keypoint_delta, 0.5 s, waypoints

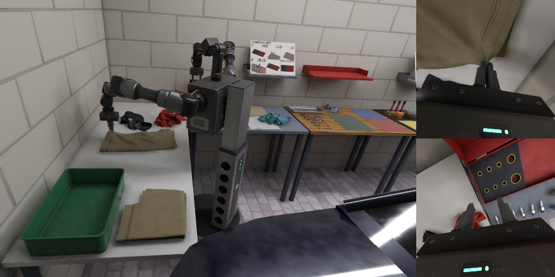R -60 544 2062, 1 99 17, 100 0 -6, 50. L -591 742 1468, -1 99 10, -100 0 -8, 4. Base. Camera 1626, 3 46 89, 100 -7 0

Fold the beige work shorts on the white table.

R500500500 L489528495500499500500499501 B500500500
